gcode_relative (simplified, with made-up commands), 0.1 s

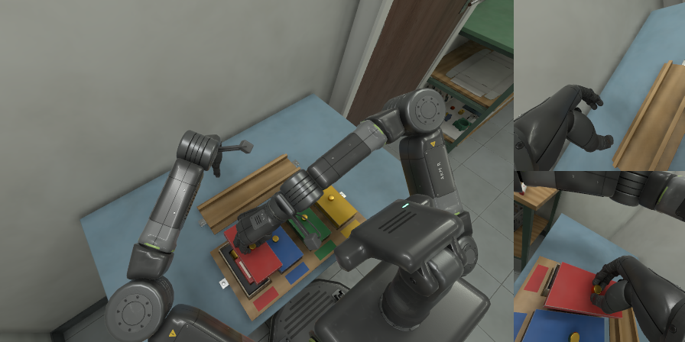R 372 129 933, 0 9 -100, 26 96 9, 12, tips 15 34 124, 23 62 125, 6 60 126, -10 41 61, -22 40 55. L 622 82 977, -1 1 -100, -87 48 1, 59, tips 15 -10 125, 24 -84 126, 6 -84 125, -10 -40 66, -22 -39 59. Base. Camera 206 227 1586, 45 -31 -84, -58 -81 -1

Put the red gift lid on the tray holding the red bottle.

T1 G91 G1 X-2.1 Y8.9 Z-5.9 A0.0 B0.0 C0.0 S0.0
T2 G91 G1 X-0.1 Y0.3 Z0.0 A0.0 B0.0 C0.0 S59.2
